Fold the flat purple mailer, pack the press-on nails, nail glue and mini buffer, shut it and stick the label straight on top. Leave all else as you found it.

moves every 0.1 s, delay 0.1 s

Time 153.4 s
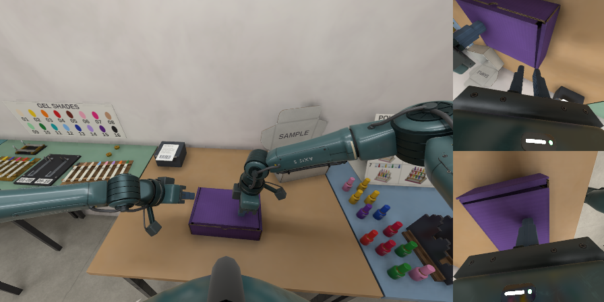C540 R513633327485599494495493400000e582540309 L471619336547574548412537528020e382556277 E500540

R500509500 L463497536495478473500e489501481
R501502500 L461499538496479472500e493501487
R503487502499499499500 L459500544497480471500e498496498
R504473505499496500536 L457502549498480471500e505486514
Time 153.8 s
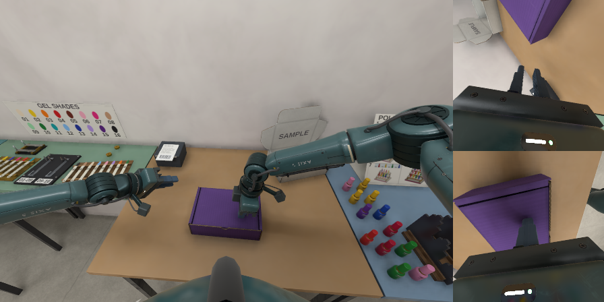C540 R513636328485599494495493400000e581541309 L456618350556558559429571498020e377556269 E500540

R502469510501484501500 L455502552500482473500e512486525
R500478513504472501500 L456503550501485475500
R497486516505465501500 L459507547501488477500
R496489516506464501500 L464509543502490481500
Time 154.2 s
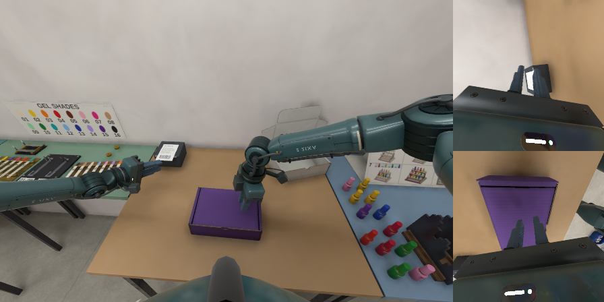C540 R514625332486599493523496403026e583537308 L435619373557533575469593482020e381552277 E500540

R496490516506464501500 L474507533502492486500
R496491515506464501500 L484505522502494492500
R496491515506463502500 L492503511501497496500
R496491515506463502500e494500502 L498502504
